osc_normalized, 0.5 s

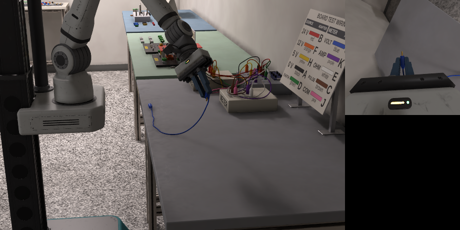R 482 -411 181, 27 -69 -67, -65 39 -66, 11. Base. Camera 218 -1826 590, 11 94 -32, 99 -12 -1

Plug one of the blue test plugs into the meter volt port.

[0.331, 0.633, 0.079, 0.253, -0.442, -0.250, 0.99, 0.000, 0.000, 0.000]
